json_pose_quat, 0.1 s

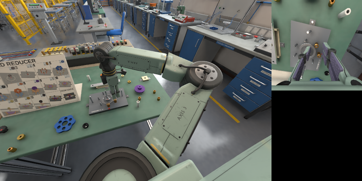R 637 -58 99, 0 0 -100, -99 -12 0, 36. Base. Camera 231 -30 521, 64 -26 -72, -38 -93 0
{"arm": {"position": [0.637, -0.058, 0.099], "rotation": [0.000, 0.750, -0.662, 0.001], "gripper": 0.036}, "base": [0.000, 0.000, 0.000]}

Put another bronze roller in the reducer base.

{"arm": {"position": [0.629, -0.096, 0.120], "rotation": [0.000, 0.764, -0.645, 0.001]}}
